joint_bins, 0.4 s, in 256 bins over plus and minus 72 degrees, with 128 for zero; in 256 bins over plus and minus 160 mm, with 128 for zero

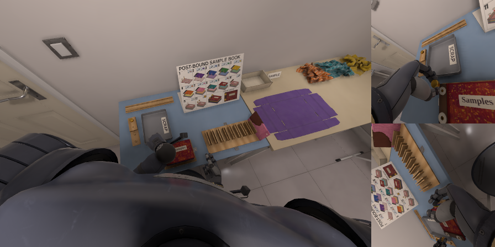R joints 6 41 -97 121 122 74 63, 263 -62 125, 82 58 3, 26 -33 -91, 16, tips 15 32 125, 24 62 125, 7 63 126, -9 40 66, -21 39 59. L joints -25 12 -34 129 -43 -98 81, 275 187 94, 1 2 -100, -59 -80 -2, 18, tips 15 -29 124, 23 -62 125, 6 -62 125, -10 -41 58, -21 -39 54. Torso joints 844. Base. Head 13 63. Camera 111 14 735, 44 11 -89, 23 -97 0

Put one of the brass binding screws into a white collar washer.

128 128 128 128 128 128 128 42 128 128 128 128 128 128 128 128 128 128 128 128 128 128 128 127 127 124 128 126 128 129 9 128 128 128 128 128 128 128 128 128 128 128 128 128 128 128 128 128 128 128 128 128
